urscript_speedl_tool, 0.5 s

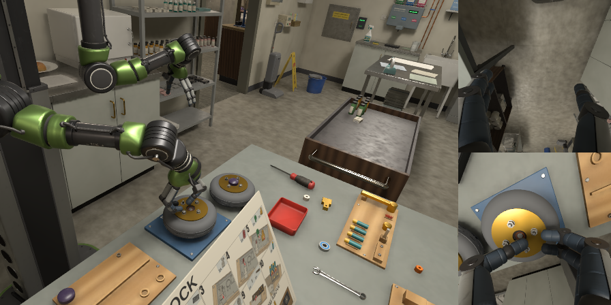R -62 555 630, 0 100 0, -79 0 -61, 18, tips 0 -18 130, 12 17 130, -12 17 130. L -161 455 1223, 9 99 10, -79 1 61, 126, tips 0 75 145, 12 -74 147, -12 -74 147. Base. Camera 648, 6 50 86, 99 -12 0

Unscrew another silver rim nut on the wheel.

speedl(in_tool([0.000, 0.002, 0.032, 0.00, 0.00, -0.14]), a=5) # right
rq_move(220) # right
set_thumb([0.000, 0.000, 0.000]) # right
set_index([0.000, 0.000, 0.000]) # right
set_middle([0.000, 0.000, 0.000]) # right
speedl(in_tool([0.000, 0.000, 0.000, 0.00, 0.00, 0.00]), a=5) # left
rq_move(0) # left
set_thumb([0.000, 0.000, 0.000]) # left
set_index([0.000, 0.000, 0.000]) # left
set_middle([0.000, 0.000, 0.000]) # left
set_base([0.000, 0.000, 0.000])
